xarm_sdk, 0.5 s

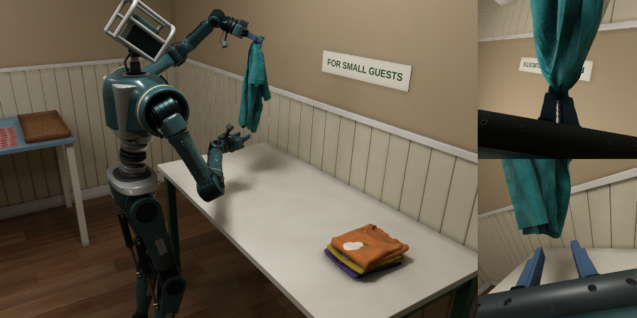R 500 2 244, 90 44 0, 44 -90 -1, 43. L 588 8 661, 75 -50 -43, 56 83 0, 5. Base. Camera -426 -1556 874, 46 80 -38, 86 -50 0
right.set_servo_cartesian([499.8, 1.8, 244.1, -55.2, -89.5, -98.8])
right.set_gripper_position(332)
left.set_servo_cartesian([588.0, 8.0, 661.0, 179.6, 64.3, 145.6])
left.set_gripper_position(40)
base.move(0.0, 0.0, 0.0)

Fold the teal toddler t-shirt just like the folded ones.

right.set_servo_cartesian([524.5, 15.4, 264.9, -62.4, -89.5, -87.7])
left.set_servo_cartesian([587.7, 8.1, 661.2, 179.7, 64.3, 145.5])
left.set_gripper_position(0)
